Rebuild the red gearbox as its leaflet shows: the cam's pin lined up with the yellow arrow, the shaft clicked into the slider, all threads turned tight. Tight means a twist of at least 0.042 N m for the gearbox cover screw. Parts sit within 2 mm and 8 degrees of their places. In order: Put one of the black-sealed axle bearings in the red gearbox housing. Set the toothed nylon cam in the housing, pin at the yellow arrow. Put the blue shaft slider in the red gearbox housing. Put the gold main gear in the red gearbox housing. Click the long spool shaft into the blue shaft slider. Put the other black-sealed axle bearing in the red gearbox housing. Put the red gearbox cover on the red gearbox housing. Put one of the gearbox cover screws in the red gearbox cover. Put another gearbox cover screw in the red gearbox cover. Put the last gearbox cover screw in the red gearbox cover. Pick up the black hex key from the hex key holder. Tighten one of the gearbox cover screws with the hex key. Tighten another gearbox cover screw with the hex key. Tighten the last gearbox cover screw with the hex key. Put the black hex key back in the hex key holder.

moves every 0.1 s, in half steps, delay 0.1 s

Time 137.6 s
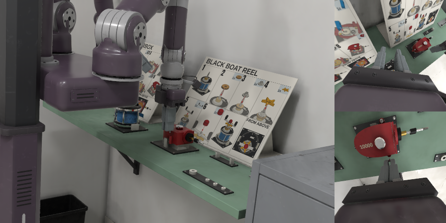C513 R508605637501600500560499420006e503478627 L489570705571570497495500400028e435466682

R506500506496500503500
R504502502
R501506498499500502500
R499508497
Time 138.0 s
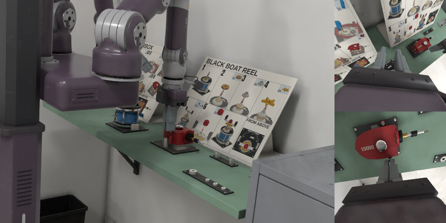C513 R509606638500600498560499420006e503479628 L489570705571570497495500400028e435466682

R499508497
R499508497
R499508497
R499508497
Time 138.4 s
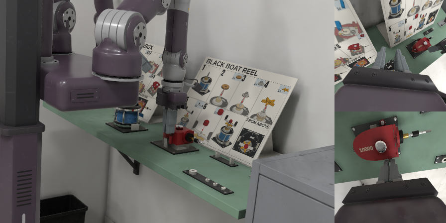C513 R509607638500600498560499420006e504481629 L489570705571570497495500400028e435466682

R499508497
R501508498
R501508498
R498498499500500500500
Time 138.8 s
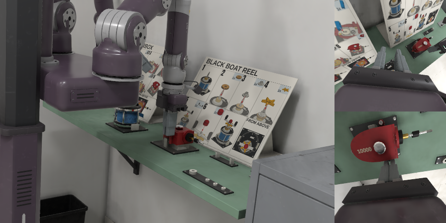C513 R509609638500600498559498420005e504482629 L489569705571570497495500400028e435466682

hold
hold
hold
hold
